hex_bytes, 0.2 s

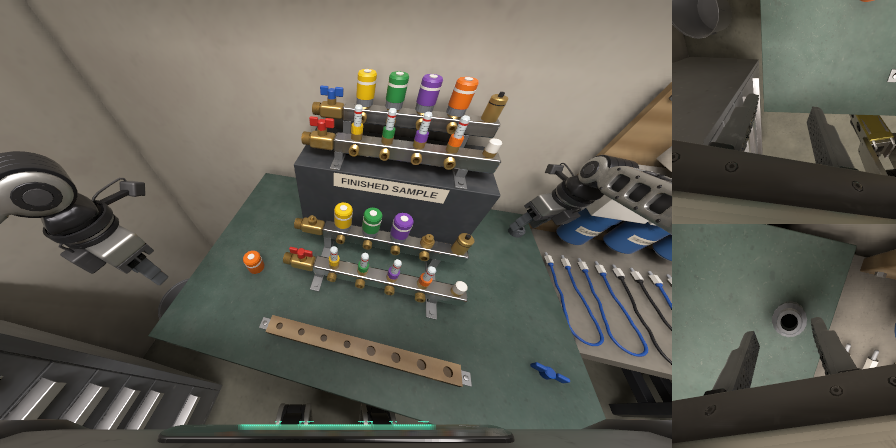R 531 483 401, -5 98 18, 98 1 19, 54. L -352 378 201, 0 100 0, 91 0 -42, 51. Base. Head 0 50. Camera 1330, 0 77 64, 100 0 0

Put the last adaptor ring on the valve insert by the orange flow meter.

82881F81B80080080081C800800800800800800893800800800800800
